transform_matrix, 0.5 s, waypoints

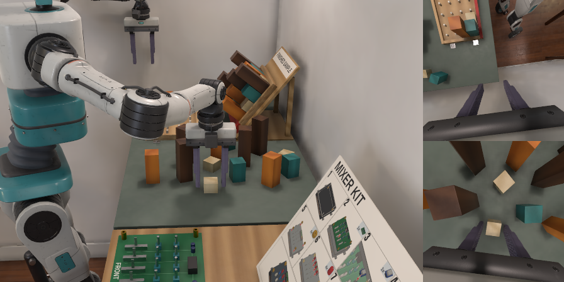R 405 -334 26, 1 0 -100, 92 -38 0, 58. L 463 427 167, 0 0 -100, -93 36 0, 58. Camera -79 -1379 675, 38 82 -42, 91 -42 1
right matrix: 0.384 0.924 0.006 0.405 0.924 -0.384 0.001 -0.334 0.003 0.005 -1.000 0.026; gripper: 0.058
left matrix: -0.355 -0.935 0.003 0.463 -0.935 0.355 0.004 0.427 -0.005 -0.001 -1.000 0.167; gripper: 0.058

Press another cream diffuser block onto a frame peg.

right matrix: 0.383 0.924 0.006 0.405 0.924 -0.383 0.002 -0.334 0.004 0.005 -1.000 0.026; gripper: 0.010
left matrix: -0.355 -0.935 0.003 0.463 -0.935 0.355 0.004 0.427 -0.005 -0.002 -1.000 0.167
